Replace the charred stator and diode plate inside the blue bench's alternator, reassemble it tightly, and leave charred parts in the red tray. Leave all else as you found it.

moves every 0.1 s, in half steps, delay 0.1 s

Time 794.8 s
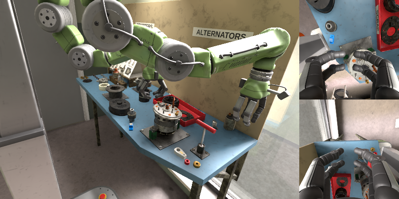C525 R586576376499600500418499443024t519480646i518520647m482520646r482480647e512521359 L505581427500600500597500526017t518516631i518484631m482483631r482516631e430538430

B443501499
B450500499
B462500500
B477500500
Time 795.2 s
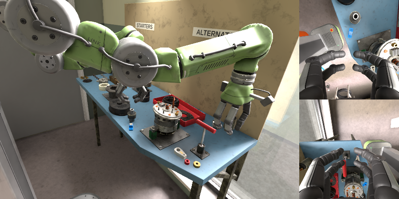C525 R565574362500600500418501443024t519480646i518520647m482520646r482480647e493521346 L483580412501600501597499526017t518516631i518484631m482483631r482516631e412538417

hold
hold
hold
hold
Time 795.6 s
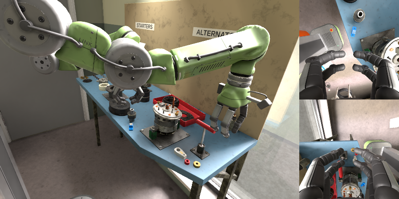C525 R564575361500600500418500443024t519480646i518520647m482520646r482480647e489521343 L482581411500600501597500526017t518516631i518484631m482483631r482516631e407538413

hold
hold
hold
hold
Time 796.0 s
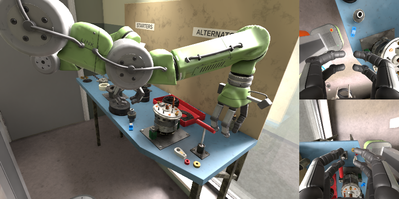C525 R563574360500600500418500443024t519480646i518520647m482520646r482480647e489521343 L482580411500600501597500526017t518516631i518484631m482483631r482516631e407538413

hold
hold
R496502515 L496498517t500501500i500499500m500499500r500501500
R491506529 L488496537t500507500i500493500m500493500r500507500
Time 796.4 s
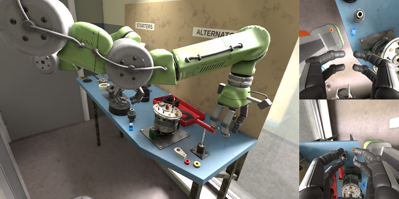C525 R564575361500600500417500443024t519480646i518520647m482520646r482480647e489521343 L482581411500600501597500526017t518516631i518484631m482483631r482516631e407538413

R488512552 L480492567t500512500i500487500m500488500r500512500
R486518572 L475490592t500516503i500483503m500484503r500517503
R487522583500498500500 L475490607t500515508i500481510m500482510r500519510
R489524582 L475492614t500517515i500485514m500485514r500515514
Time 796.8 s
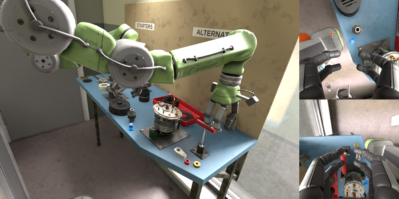C525 R562578373500600500418500443024t519480646i518520647m482520646r482480647e489522347 L478579426500600500597500526044t518530632i518470633m482471633r482529632e405538416

R490520562 L476490616t500519513i500482512m500482512r500518512
R492516538 L475488614t500519508i500482507m500481507r500518507
R494506516501500498500 L475488614t500519502i500481503m500480503r500519503
L473488613502500501500t500518499i500481500m500481500r500519500
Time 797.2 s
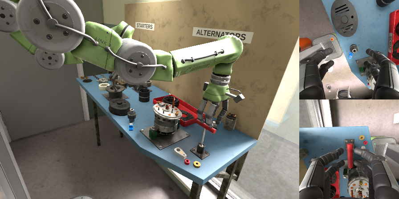C525 R560583384499600499418499443024t519480646i518520647m482520646r482480647e490522352 L474577451500600500597500526089t518553648i518448647m482448647r482552647e405536420

L476488610t500518499i500481500m500482500r500519500
R498498499 L478490601m500487499
L483492580
L488496552t500502500i500499500
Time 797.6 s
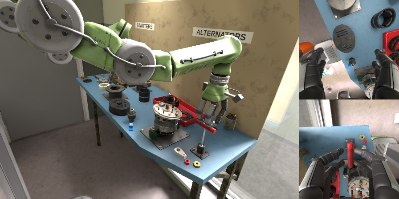C525 R560583384500600500418500443024t519480646i518520647m482520646r482480647e490522353 L469575473500600499597500526126t518573647i518426647m482427647r482574647e409533427

L494498523
L496496507
Lt500499500
hold
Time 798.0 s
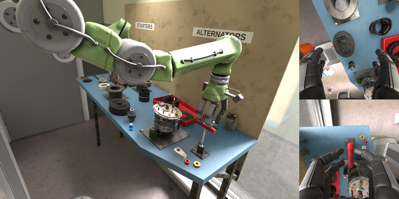C525 R560583384500600500418500443024t519480646i518520647m482520646r482480647e490522353 L468575478500600500597500526126t518574647i518426647m482426647r482574647e410532430

hold
hold
L500500497
hold
hold
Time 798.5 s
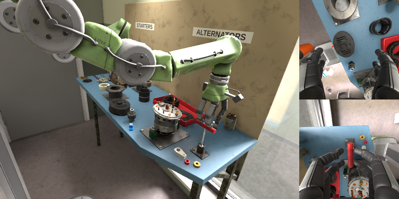C525 R560583384500600500418500443024t519480646i518520647m482520646r482480647e490522353 L468575478500600500597500526126t518573647i518426647m482426647r482574647e410532430

hold
R497510495
R495524493
R495530493
